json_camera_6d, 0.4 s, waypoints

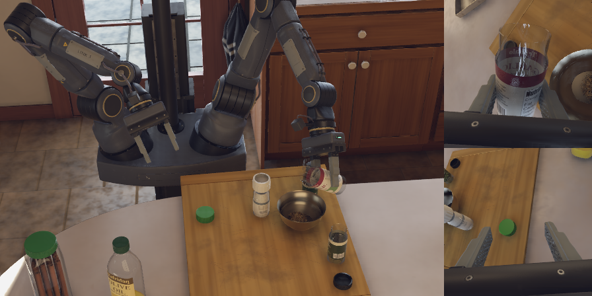R -157 11 1804, 41 91 -7, -91 41 -8, 69. L 259 88 1726, 6 99 -13, -58 14 81, 49. Camera 1303, -2 -80 -60
{"right": {"position": [-0.157, 0.011, 1.804], "rotation": [0.048, -0.094, -0.994, -0.909, 0.410, -0.083], "gripper": 0.069}, "left": {"position": [0.259, 0.088, 1.726], "rotation": [-0.815, -0.023, -0.578, -0.575, 0.141, 0.806], "gripper": 0.049}}

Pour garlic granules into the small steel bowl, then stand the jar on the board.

{"right": {"position": [-0.157, 0.010, 1.804], "rotation": [0.048, -0.094, -0.994, -0.909, 0.409, -0.083], "gripper": 0.069}, "left": {"position": [0.200, 0.038, 1.744], "rotation": [-0.727, -0.305, -0.616, -0.666, 0.091, 0.741], "gripper": 0.039}}
